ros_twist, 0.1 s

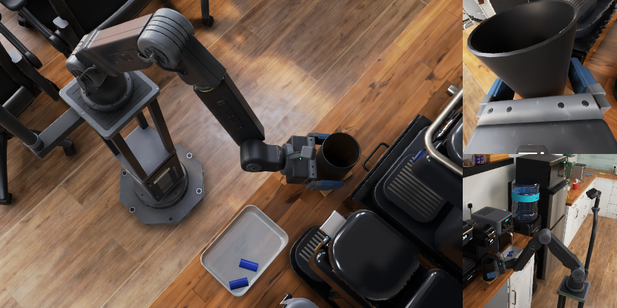R 551 204 69, 74 66 -17, 66 -75 0, 94. Camera 585 -171 966, -23 25 -94, 74 67 0

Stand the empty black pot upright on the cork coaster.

twist: {linear: {x: -0.096, y: -0.088, z: 0.021}, angular: {x: 0.00, y: 0.00, z: 0.00}}
gripper: {position: 0.094}
